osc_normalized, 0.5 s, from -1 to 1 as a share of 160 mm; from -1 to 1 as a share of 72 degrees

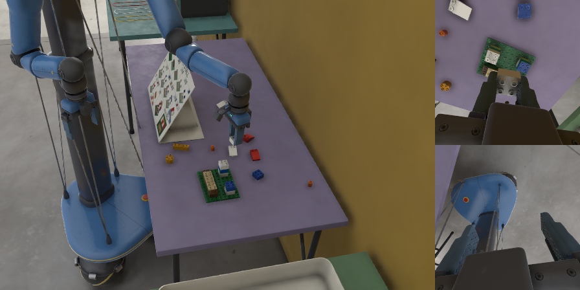R 229 -231 1025, 0 0 -100, 0 -100 0, 94. L 612 117 969, 0 0 -100, 90 -44 0, 30. Base. Camera 1278 -907 1969, -45 62 -65, 79 61 4

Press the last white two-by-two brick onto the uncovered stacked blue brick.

[0.000, 0.000, 0.000, 0.000, 0.000, 0.000, -1.00, 0.201, -0.331, 0.164, 0.003, 0.004, -0.146, 0.99, 0.000, 0.000, 0.000]
